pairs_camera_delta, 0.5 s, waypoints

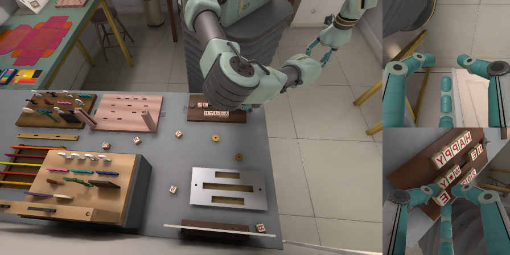R 182 -104 701, -55 24 80, -33 -94 5, 24, tips 0 -21 146, 15 9 146, -19 10 147. L 506 -263 717, 7 49 87, 90 -40 15, 39, tips 0 27 147, 24 -13 147, -23 -14 147. Base. Camera 640, -7 -49 -87

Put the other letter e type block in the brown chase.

R: position x=+1 y=-1 z=+3 rotation rx=+0.4 ry=-0.1 rz=-0.6 grip=-15 thumb thumb_x=+0 thumb_y=+3 thumb_z=-1 index index_x=+0 index_y=+0 index_z=+0 middle middle_x=+2 middle_y=-4 middle_z=-1 | L: position x=+0 y=+0 z=+0 rotation rx=+0.0 ry=+0.1 rz=+0.0 grip=-1 thumb thumb_x=+0 thumb_y=+0 thumb_z=+0 index index_x=+0 index_y=+0 index_z=+0 middle middle_x=+0 middle_y=+0 middle_z=+0 | base forward=+0 left=+0 turn_left=+0.0
